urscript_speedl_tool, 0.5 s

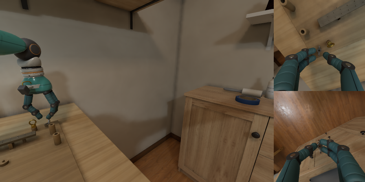R 718 139 182, -2 100 5, -28 -5 96, 7, tips 0 -14 146, 12 9 146, -12 11 146. L -351 208 417, 4 100 1, -98 4 -19, 18, tips 0 18 145, 12 -17 146, -12 -17 147. Base. Head 0 15. Camera 267, 0 27 96, 100 0 0

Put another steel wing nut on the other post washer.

speedl(in_tool([0.000, 0.000, 0.000, 0.00, 0.00, 0.00]), a=5) # right
rq_move(255) # right
set_thumb([0.000, 0.000, 0.000]) # right
set_index([0.000, 0.000, 0.000]) # right
set_middle([0.000, 0.000, 0.000]) # right
speedl(in_tool([-0.004, 0.000, 0.031, 0.00, 0.00, 0.00]), a=5) # left
rq_move(219) # left
set_thumb([0.000, 0.000, 0.000]) # left
set_index([0.000, 0.000, 0.000]) # left
set_middle([0.000, 0.000, 0.000]) # left
set_base([0.000, 0.000, 0.000])
set_head([0.00, 0.00])
